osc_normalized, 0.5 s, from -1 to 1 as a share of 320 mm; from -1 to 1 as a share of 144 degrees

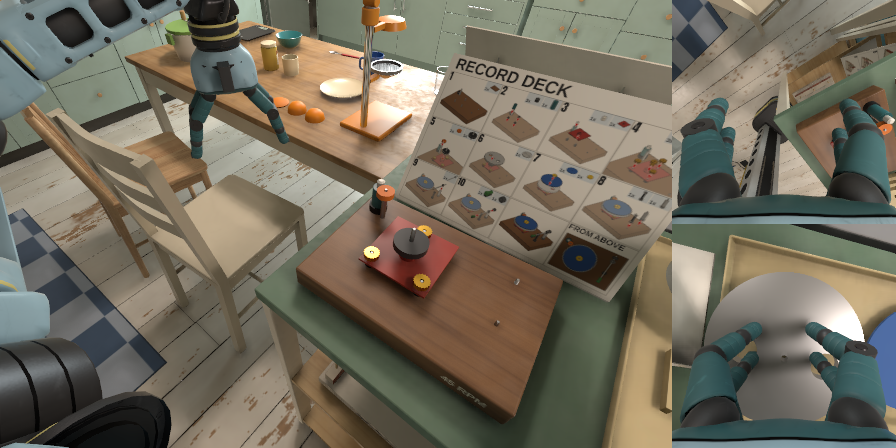R 648 -391 75, 35 0 -94, 2 -100 1, 44, tips 19 -30 132, 19 30 131, -19 37 132, -19 -38 132. L 469 378 215, -1 1 -100, 71 -70 -1, 112, tips 19 66 131, 19 -66 131, -19 -66 131, -19 66 131. Base. Camera 129 36 491, 62 31 -72, 45 -89 0

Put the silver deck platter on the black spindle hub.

[-0.271, 0.183, 0.065, 0.000, 0.000, 0.000, 0.20, 0.000, 0.000, 0.000, 0.000, 0.000, 0.000, 0.000, 0.000, 0.000, 0.000, 0.000, 0.000, -0.001, 0.000, 0.001, 0.000, 0.000, 0.000, -1.00, 0.000, 0.000, 0.000, 0.000, 0.000, 0.000, 0.000, 0.000, 0.000, 0.000, 0.000, 0.000, 0.000, 0.000, 0.000]
